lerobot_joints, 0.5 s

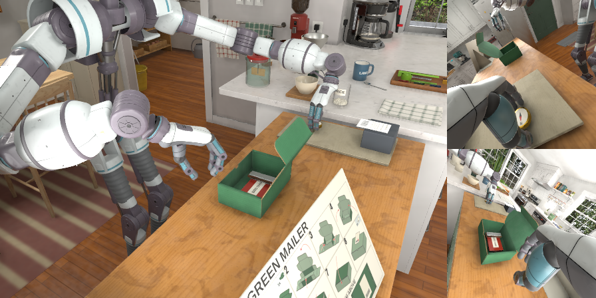R joints 29 64 -14 118 80 -59 -15, 596 -313 202, 15 12 -98, 69 70 19, 30, tips 21 33 153, 30 83 154, 6 84 154. L joints 63 50 -52 64 104 -83 -88, 706 429 32, -1 -1 -100, 0 100 -1, 66, tips 21 -13 153, 30 -99 154, 5 -98 154. Torso joints 552. Base. Camera 1015 -936 725, -42 74 -52, 88 48 -2
{"right_j1.pos": 28.8, "right_j2.pos": 63.6, "right_j3.pos": -14.1, "right_j4.pos": 117.8, "right_j5.pos": 80.4, "right_j6.pos": -59.2, "right_j7.pos": -15.1, "right_grip.pos": 25, "right_thumb_x.pos": 21.1, "right_thumb_y.pos": 32.8, "right_thumb_z.pos": 152.9, "right_index_x.pos": 30.3, "right_index_y.pos": 83.2, "right_index_z.pos": 154.3, "right_middle_x.pos": 5.8, "right_middle_y.pos": 83.6, "right_middle_z.pos": 154.0, "left_j1.pos": 62.7, "left_j2.pos": 50.4, "left_j3.pos": -52.1, "left_j4.pos": 63.6, "left_j5.pos": 104.1, "left_j6.pos": -83.1, "left_j7.pos": -87.6, "left_grip.pos": 55, "left_thumb_x.pos": 20.9, "left_thumb_y.pos": -12.7, "left_thumb_z.pos": 153.2, "left_index_x.pos": 29.8, "left_index_y.pos": -99.1, "left_index_z.pos": 154.4, "left_middle_x.pos": 5.4, "left_middle_y.pos": -98.3, "left_middle_z.pos": 154.3, "t1.pos": 552.0, "forward.pos": 0.0, "left.pos": 0.0, "turn_left.pos": 0.0}

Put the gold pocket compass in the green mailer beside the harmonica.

{"right_j1.pos": 28.9, "right_j2.pos": 63.6, "right_j3.pos": -14.1, "right_j4.pos": 117.8, "right_j5.pos": 80.4, "right_j6.pos": -59.2, "right_j7.pos": -15.1, "right_grip.pos": 25, "right_thumb_x.pos": 20.9, "right_thumb_y.pos": 32.6, "right_thumb_z.pos": 153.1, "right_index_x.pos": 30.3, "right_index_y.pos": 83.3, "right_index_z.pos": 154.3, "right_middle_x.pos": 5.8, "right_middle_y.pos": 83.7, "right_middle_z.pos": 154.0, "left_j1.pos": 62.6, "left_j2.pos": 50.3, "left_j3.pos": -52.0, "left_j4.pos": 63.5, "left_j5.pos": 104.4, "left_j6.pos": -83.1, "left_j7.pos": -87.8, "left_grip.pos": 41, "left_thumb_x.pos": 21.3, "left_thumb_y.pos": -20.6, "left_thumb_z.pos": 153.2, "left_index_x.pos": 29.8, "left_index_y.pos": -90.3, "left_index_z.pos": 154.4, "left_middle_x.pos": 5.5, "left_middle_y.pos": -88.5, "left_middle_z.pos": 154.2, "t1.pos": 551.9, "forward.pos": 0.0, "left.pos": 0.0, "turn_left.pos": 0.0}
